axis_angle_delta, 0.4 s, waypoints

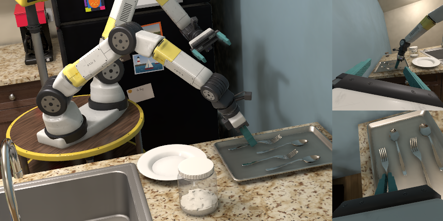R 786 75 22, 33 33 -88, 71 -71 0, 7. L 505 345 241, 80 -59 -7, -56 -71 -43, 110. Camera 1565 -1488 976, -53 73 -42, 83 55 -9

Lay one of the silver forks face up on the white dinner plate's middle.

right position: -0.9 -0.9 3.9; gripper: 0.0
left position: 0.0 0.0 0.0; rotation: 0.72 -0.69 0.02 0.1
